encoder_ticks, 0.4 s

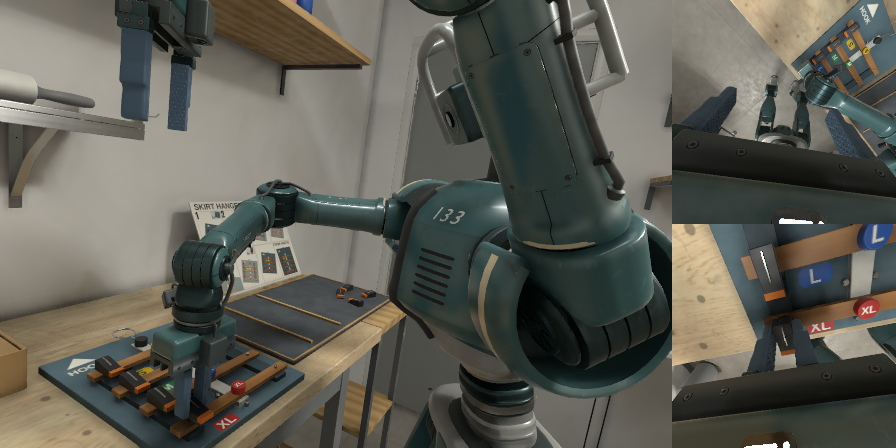R joints 90 12 -102 90 -90 78 113, 436 10 60, 0 0 -100, -57 -82 0, 21. L joints 147 11 -129 61 -32 102 -144, 467 112 454, 0 0 -100, 0 -100 0, 110. Torso joints 457. Base. Camera 317 542 425, -11 -98 -15, -99 9 13
3076,2184,889,3077,1028,2937,3337,21,3725,2175,577,2747,1682,3207,409,110,457,0,0,2048

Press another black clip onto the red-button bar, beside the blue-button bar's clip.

3047,2173,871,3053,1007,2916,3324,12,3721,2174,576,2741,1682,3209,406,110,457,0,0,2048
